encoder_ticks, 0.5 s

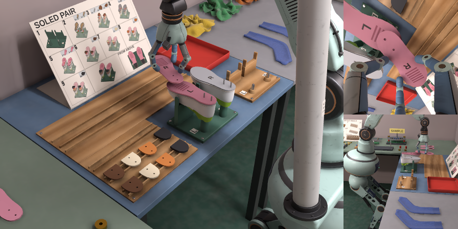R joints 2 18 104 1 47 -4, 460 -10 159, 1 1 -100, 100 3 1, 62, tips 0 -38 146, 37 22 147, -33 16 146. Torso joints 223. Base. Camera -301 861 849, 52 -60 -61, -75 -66 1
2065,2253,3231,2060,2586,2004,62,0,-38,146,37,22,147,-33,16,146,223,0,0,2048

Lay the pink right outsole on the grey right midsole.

2179,2153,3373,2097,2550,1642,47,0,-34,145,28,16,145,-28,16,145,223,0,0,2048
